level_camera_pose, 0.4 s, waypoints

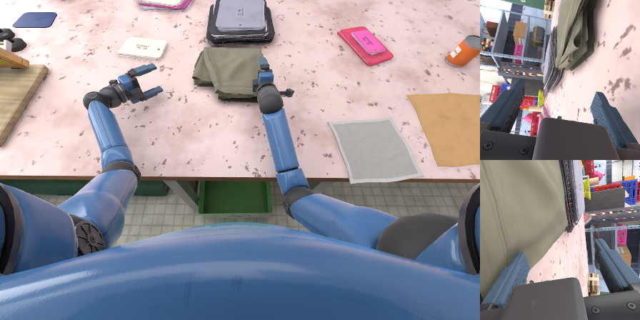R 84 553 649, -7 27 96, -2 -96 27, 90. L -330 556 621, 73 14 67, -10 99 -10, 90. Base. Head 0 64. Camera 646, 0 90 44, 100 0 0
R521638412493527596498404527090 L418639405573514567490599490090 B500500500 E500500

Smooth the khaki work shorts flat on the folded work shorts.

R522638411493527596498404527090 L418639405572514568490599490090 B499500500
